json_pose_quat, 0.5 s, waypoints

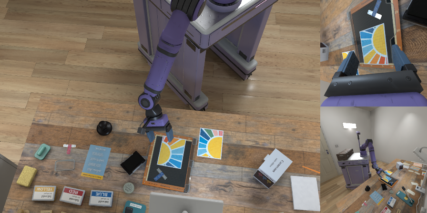R 599 -752 95, 63 -20 -75, -68 -61 -41, 80. Camera 1049 -1028 1417, -39 25 -89, 61 79 -5
{"arm": {"position": [0.599, -0.752, 0.095], "rotation": [0.062, -0.827, 0.439, -0.347], "gripper": 0.080}}

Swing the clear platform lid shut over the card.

{"arm": {"position": [0.600, -0.751, 0.057], "rotation": [0.079, -0.827, 0.441, -0.341]}}
